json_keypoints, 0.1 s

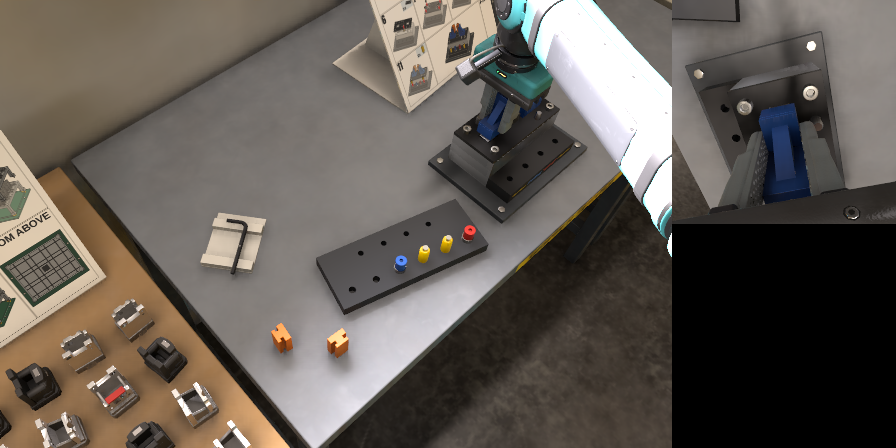R 607 -480 115, 0 0 -100, 98 -22 0, 28. Camera 428 200 823, 32 -44 -84, -81 -59 0
{"arm": {"points": [607.4, -480.3, 234.7, 583.8, -474.7, 114.7, 630.5, -485.1, 114.6]}}

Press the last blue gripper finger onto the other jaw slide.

{"arm": {"points": [607.4, -479.9, 228.6, 597.3, -477.5, 108.6, 617.1, -481.9, 108.6]}}
